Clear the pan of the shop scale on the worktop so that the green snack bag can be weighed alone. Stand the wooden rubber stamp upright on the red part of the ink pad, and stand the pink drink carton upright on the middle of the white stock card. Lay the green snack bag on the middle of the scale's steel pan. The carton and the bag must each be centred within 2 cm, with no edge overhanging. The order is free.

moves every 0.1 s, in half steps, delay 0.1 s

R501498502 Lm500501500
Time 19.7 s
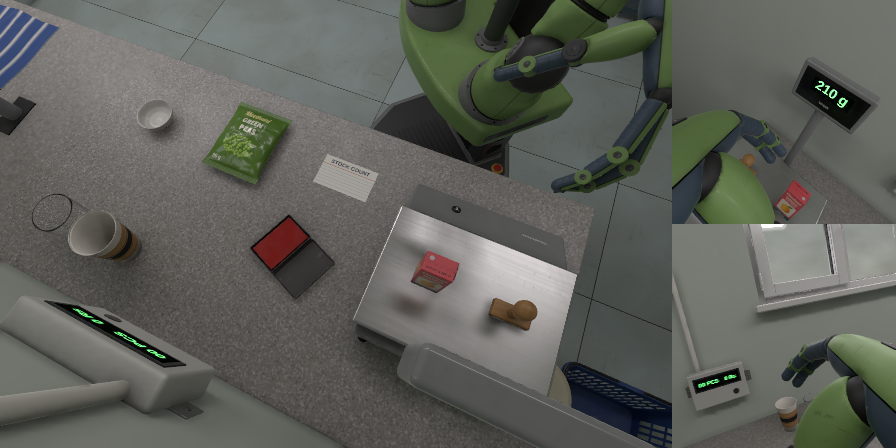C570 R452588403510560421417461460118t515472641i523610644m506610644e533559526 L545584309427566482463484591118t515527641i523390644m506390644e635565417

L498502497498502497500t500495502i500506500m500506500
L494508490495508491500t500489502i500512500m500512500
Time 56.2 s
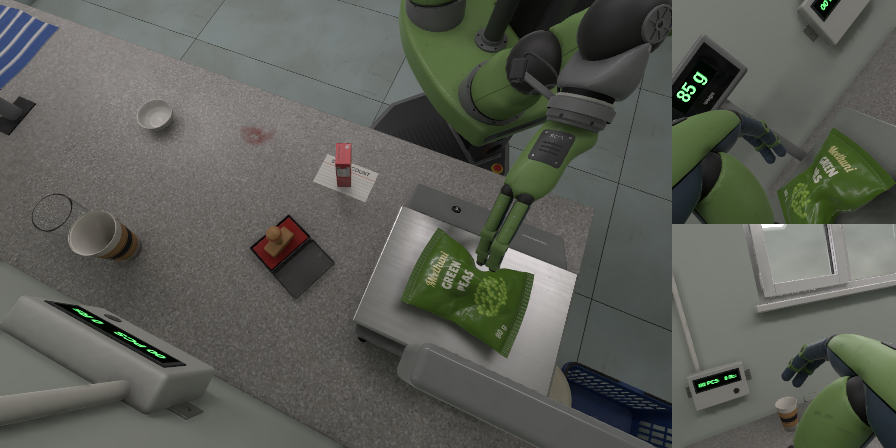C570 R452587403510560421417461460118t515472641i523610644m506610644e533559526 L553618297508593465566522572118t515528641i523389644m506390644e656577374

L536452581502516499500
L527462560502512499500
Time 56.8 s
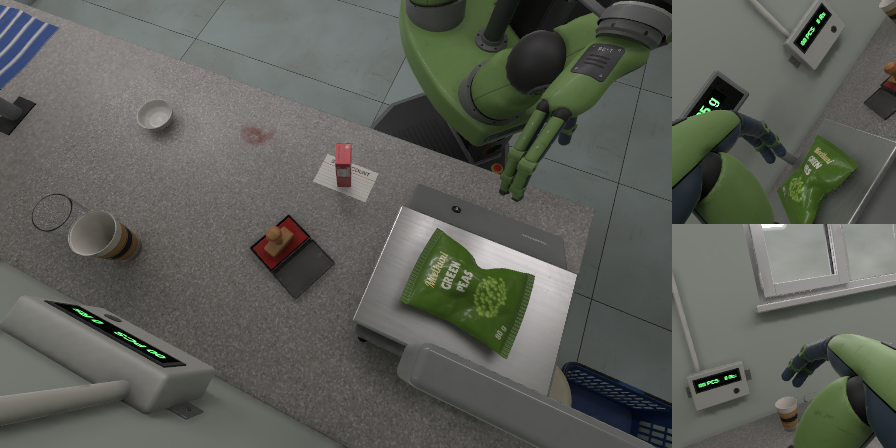C570 R452587403510560421417461460118t515472641i523610644m506610644e533559526 L560609312505594465573521565118t515528641i523389644m506390644e665584376

hold
hold
hold
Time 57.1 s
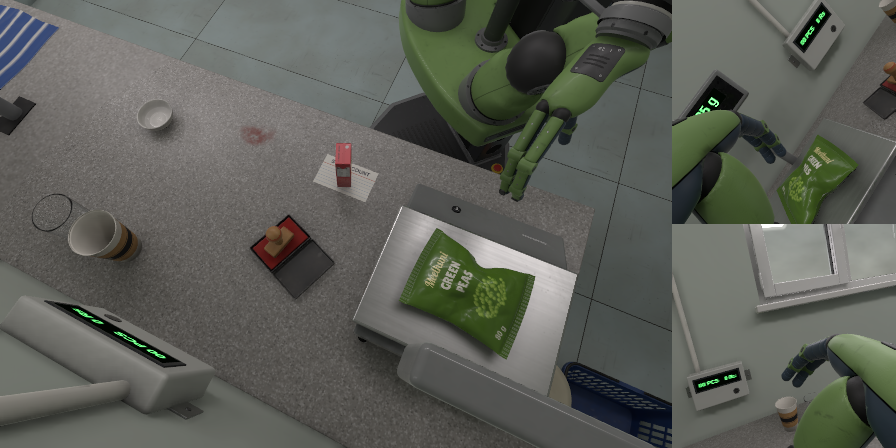C570 R452587403510560421417461460118t515472641i523610644m506610644e533559526 L560609312505594465573521565118t515528641i523389644m506390644e665584376

L498500501
hold
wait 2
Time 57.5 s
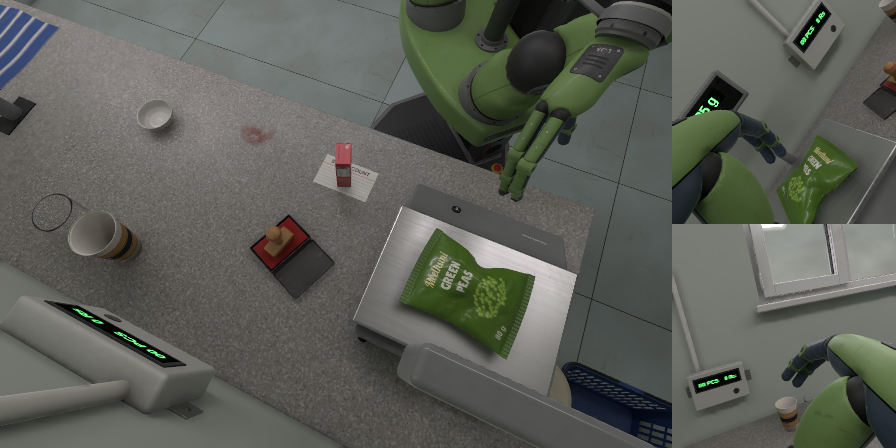C570 R452587403510560421417461460118t515472641i523610644m506610644e533559526 L560609312505594465573521565118t515528641i523389644m506390644e665584376

hold
hold
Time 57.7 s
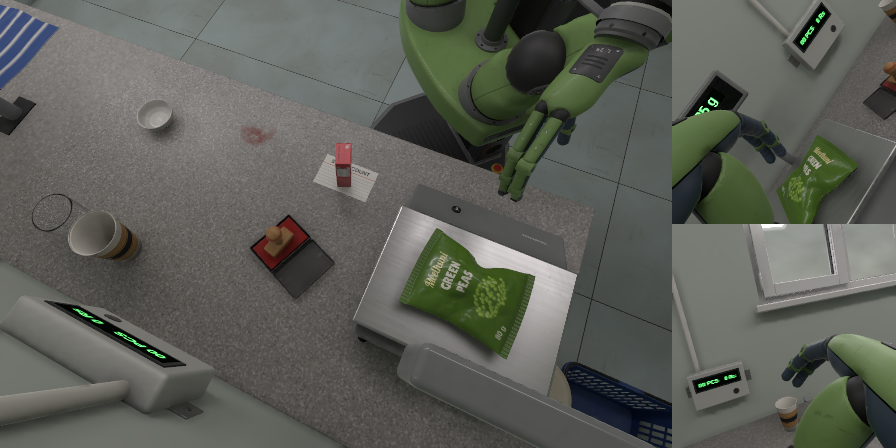C570 R452587403510560421417461460118t515472641i523610644m506610644e533559526 L560609312505594465573521565118t515528641i523389644m506390644e665584376

hold
hold
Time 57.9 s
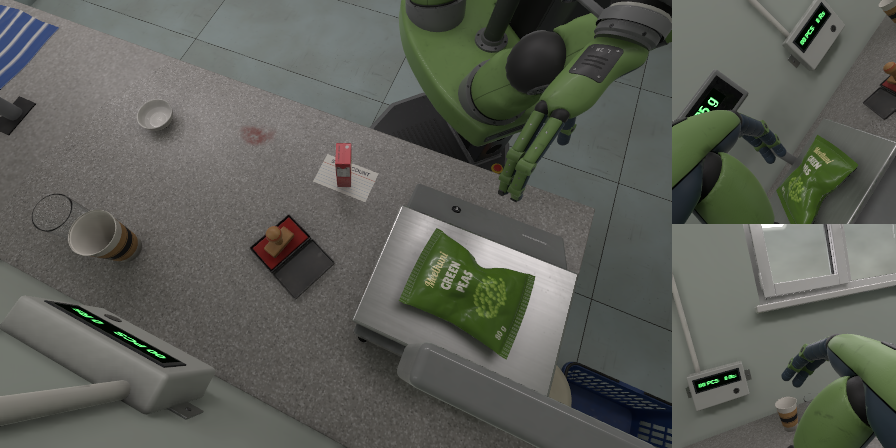C570 R452587403510560421417461460118t515472641i523610644m506610644e533559526 L560609312505594465573521565118t515528641i523389644m506390644e665584376

hold
hold
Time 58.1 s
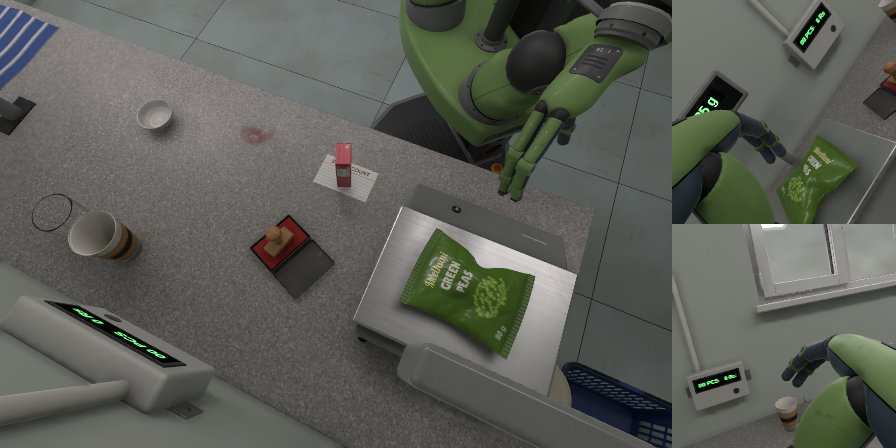C570 R452587403510560421417461460118t515472641i523610644m506610644e533559526 L560609312505594465573521565118t515528641i523389644m506390644e665584376

hold
hold
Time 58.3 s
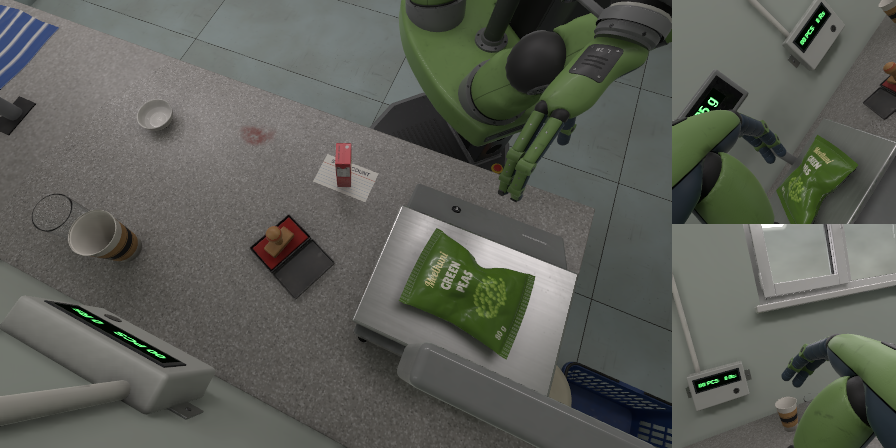C570 R452587403510560421417461460118t515472641i523610644m506610644e533559526 L560609312505594465573521565118t515528641i523389644m506390644e665584376

done
